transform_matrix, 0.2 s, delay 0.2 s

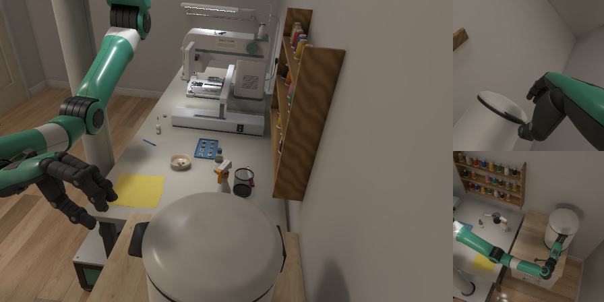R 281 -765 399, 82 -18 -54, 52 -12 84, 68, tips 21 14 153, 30 102 155, 6 102 155. Camera 517 -1128 793, -4 83 -56, 99 10 7
matrix: 0.222 0.524 0.822 0.281 0.975 -0.124 -0.185 -0.765 0.005 0.842 -0.539 0.399; gripper: 0.068; thumb: 0.021 0.014 0.153; index: 0.030 0.102 0.155; middle: 0.006 0.102 0.155

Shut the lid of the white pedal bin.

matrix: 0.217 0.636 0.741 0.258 0.976 -0.145 -0.161 -0.760 0.005 0.758 -0.652 0.442; gripper: 0.071; thumb: 0.021 0.012 0.153; index: 0.030 0.104 0.155; middle: 0.006 0.104 0.154
